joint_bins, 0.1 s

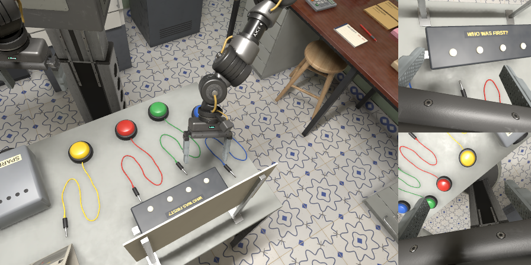R joints 117 -10 -94 119 -69 19 -138, 312 53 413, 0 0 -100, 0 -100 0, 110. L joints -38 78 -2 126 -17 -37 101, 383 470 191, 60 -2 -80, 17 -97 15, 110. Torso joints 914. Camera 758 384 965, -51 7 -86, 1 100 8

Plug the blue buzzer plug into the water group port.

128 128 128 128 128 128 128 255 119 115 130 129 141 114 119 255 128
